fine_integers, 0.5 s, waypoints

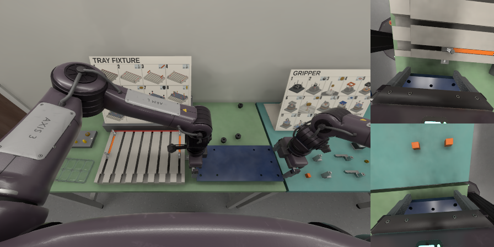R 377 -408 40, 0 -1 -100, -100 0 0, 110. L 378 -38 40, 0 1 -100, 100 0 0, 110. Base. Head 0 54. Camera 128 -3 668, 58 0 -81, 0 -100 0
37677,-40828,3992,22139,-22185,25,10968,37829,-3833,3975,-22211,-22170,-160,10999,0,0,0,0,9425

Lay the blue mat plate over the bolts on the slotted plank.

37677,-39628,3992,22278,-22146,-32,10956,37829,-5033,3975,-22289,-22030,-36,11000,-14,-9,-3,-35,9424
